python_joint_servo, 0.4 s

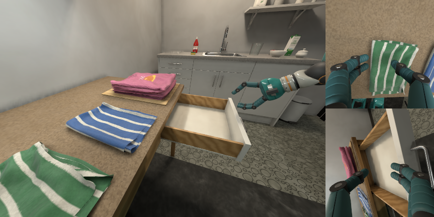R joints 0 109 -77 94 -105 -48 20, 238 -648 837, 78 6 -62, -62 -6 -79, 50, tips 0 -34 145, 12 33 147, -12 33 147. L joints 95 53 -93 94 -84 68 -8, 493 156 910, 5 -4 -100, 40 -92 5, 50, tips 0 34 145, 12 -33 147, -12 -33 147. Torso joints 487. Base. Head -46 32. Camera 171 -64 1066, 60 -61 -52, -72 -70 0
right.servo_j([0.002, 1.908, -1.339, 1.637, -1.824, -0.839, 0.355])
right.gripper.move(0.050)
right.move_thumb(0.000, -0.034, 0.145)
right.move_index(0.012, 0.033, 0.147)
right.move_middle(-0.012, 0.033, 0.147)
left.servo_j([1.650, 0.933, -1.618, 1.642, -1.471, 1.191, -0.135])
left.gripper.move(0.050)
left.move_thumb(0.000, 0.034, 0.145)
left.move_index(0.012, -0.033, 0.147)
left.move_middle(-0.012, -0.033, 0.147)
torso.move(0.487)
base.move(0.000, 0.000, 0.000)
head.move(-0.798, 0.550)

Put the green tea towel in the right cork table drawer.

right.servo_j([0.080, 1.924, -1.254, 1.732, -1.750, -0.661, 0.291])
right.gripper.move(0.051)
right.move_thumb(0.000, -0.035, 0.145)
right.move_middle(-0.012, 0.033, 0.146)
head.move(-0.796, 0.550)
